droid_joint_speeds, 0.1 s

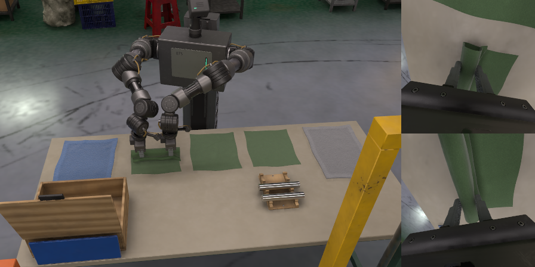R joints 105 -2 -132 59 -72 43 39, 593 -131 53, -22 -7 -97, 92 31 -23, 31. L joints 108 -8 -128 69 -55 43 99, 551 -2 52, -21 -7 -98, 93 31 -22, 31. Torso joints 636. Base. Camera 1856 409 1259, -76 -16 -63, -21 98 1

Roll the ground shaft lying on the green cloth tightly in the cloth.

[-0.03, -0.07, -0.08, -0.15, 0.01, 0.09, -0.07, 0.81, -0.04, -0.03, -0.05, -0.10, 0.01, 0.03, -0.05, 1.00, 0.000, 0.000, 0.000, 0.00]
